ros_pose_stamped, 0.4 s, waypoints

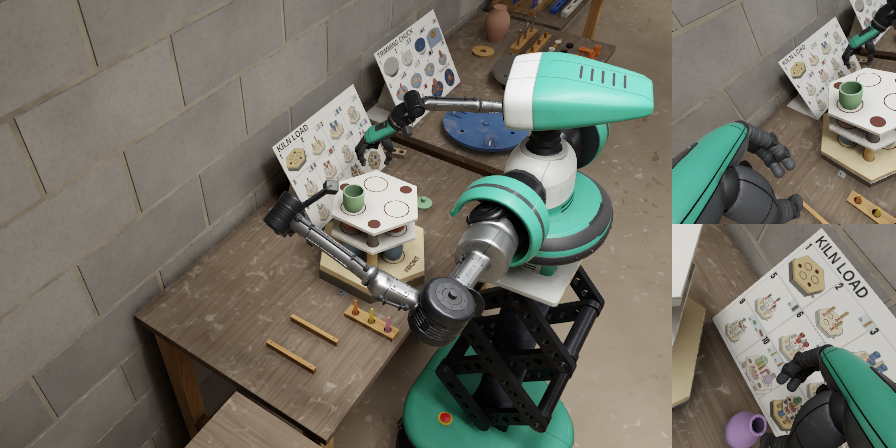R 543 -136 165, -1 1 -100, 86 51 0, 54, tips 15 12 124, 24 82 126, 6 81 125, -10 41 66, -21 39 60. L 378 418 385, -18 -29 -94, -87 50 2, 25, tips 15 -27 125, 24 -67 125, 7 -67 125, -10 -40 66, -21 -40 59. Base. Camera -228 1168 1322, 42 -60 -68, -82 -57 -1
right_pose: {position: {x: 0.5428, y: -0.1356, z: 0.1655}, orientation: {x: -0.497, y: -0.868, z: -0.001, w: 0.004}}
right_gripper: {position: 0.0540}
right_thumb: {thumb_x: 0.0147, thumb_y: 0.0124, thumb_z: 0.1242}
right_index: {index_x: 0.0239, index_y: 0.0815, index_z: 0.1257}
right_middle: {middle_x: 0.0064, middle_y: 0.0814, middle_z: 0.1254}
right_ring: {ring_x: -0.0097, ring_y: 0.0405, ring_z: 0.0661}
right_little: {little_x: -0.0213, little_y: 0.0394, little_z: 0.0598}
left_pose: {position: {x: 0.3782, y: 0.4184, z: 0.3853}, orientation: {x: 0.495, y: -0.851, z: 0.081, w: 0.155}}
left_gripper: {position: 0.0254}
left_thumb: {thumb_x: 0.0152, thumb_y: -0.0267, thumb_z: 0.1246}
left_index: {index_x: 0.0240, index_y: -0.0671, index_z: 0.1252}
left_middle: {middle_x: 0.0065, middle_y: -0.0672, middle_z: 0.1253}
left_ring: {ring_x: -0.0097, ring_y: -0.0402, ring_z: 0.0657}
left_little: {little_x: -0.0211, little_y: -0.0396, little_z: 0.0595}
base: {forward: 0.0000, left: 0.0000, turn_left: 0.000}

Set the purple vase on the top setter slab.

right_pose: {position: {x: 0.5468, y: -0.1487, z: 0.1128}, orientation: {x: -0.498, y: -0.867, z: -0.002, w: 0.002}}
right_thumb: {thumb_x: 0.0148, thumb_y: 0.0138, thumb_z: 0.1243}
right_index: {index_x: 0.0235, index_y: 0.0809, index_z: 0.1257}
right_middle: {middle_x: 0.0064, middle_y: 0.0799, middle_z: 0.1253}
right_ring: {ring_x: -0.0106, ring_y: 0.0405, ring_z: 0.0657}
right_little: {little_x: -0.0211, little_y: 0.0394, little_z: 0.0598}
left_pose: {position: {x: 0.3784, y: 0.4187, z: 0.3850}, orientation: {x: 0.495, y: -0.851, z: 0.081, w: 0.155}}
left_thumb: {thumb_x: 0.0153, thumb_y: -0.0269, thumb_z: 0.1246}
left_index: {index_x: 0.0240, index_y: -0.0677, index_z: 0.1249}
left_middle: {middle_x: 0.0066, middle_y: -0.0679, middle_z: 0.1253}
left_ring: {ring_x: -0.0097, ring_y: -0.0403, ring_z: 0.0658}
left_little: {little_x: -0.0214, little_y: -0.0397, little_z: 0.0589}
base: {forward: 0.0001, left: -0.0001, turn_left: 0.000}
